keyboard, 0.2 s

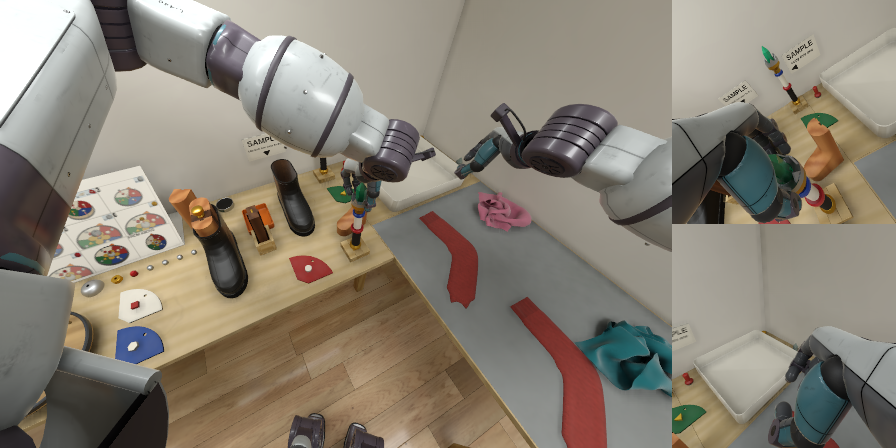R 330 384 500, -37 87 33, 61 -4 79, 18, tips 24 31 133, 25 85 135, 9 55 93. L 68 468 469, 2 100 0, 46 -1 -89, 58, tips 21 -19 153, 34 -97 155, 9 -97 155. Base. Camera 1503, 0 78 62, 100 0 0

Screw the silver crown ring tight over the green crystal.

L> f1 s1 q24
